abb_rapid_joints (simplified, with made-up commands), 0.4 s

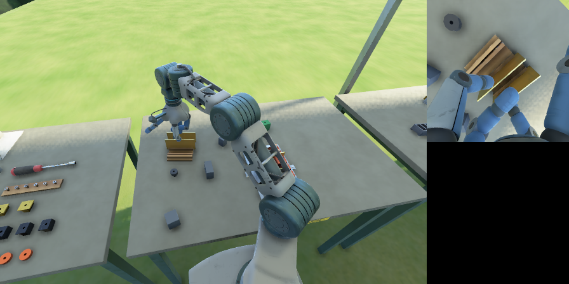R joints 31 -62 43 54 0 83 42, 624 173 101, 0 0 -100, 98 -19 0, 25, tips 0 -22 157, 129 0 133, 0 22 157, 23 0 122. Torso joints 531. Base. Camera 19 147 654, 69 -14 -71, -20 -98 0
MoveAbsJ [30.8,-62.3,42.6,54.2,0.0,82.9,42.4], v10, fine, tool0;
g_MoveTo 24.8;
Set_thumb [0.0,-22.1,157.3];
Set_index [128.7,0.0,133.4];
Set_middle [0.0,21.7,157.1];
Set_ring [23.0,0.0,122.5];
Set_torso [530.5];
Set_base [0.0,0.0,0.0];

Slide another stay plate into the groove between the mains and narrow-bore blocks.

MoveAbsJ [31.0,-62.6,43.4,54.8,0.0,81.5,42.9], v30, fine, tool0;
Set_thumb [0.0,-22.2,157.2];
Set_index [128.5,0.0,132.7];
Set_middle [0.0,21.8,157.1];
Set_ring [24.6,0.0,114.7];
